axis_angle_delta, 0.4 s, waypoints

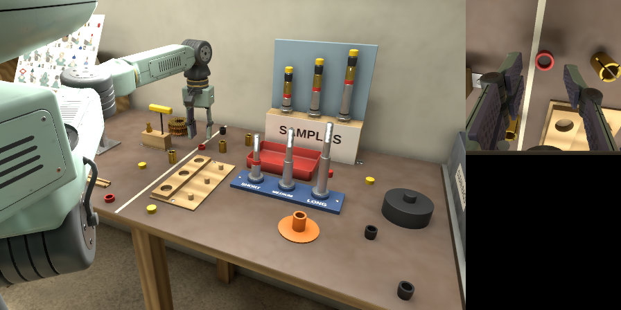R 871 185 817, -1 0 -100, 18 -98 0, 42. Base. Camera 66 -329 1236, 79 39 -47, 44 -90 -1

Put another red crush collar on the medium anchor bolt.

position: 0.1 -0.2 -3.7; rotation: 0.85 -0.50 -0.17 0.1
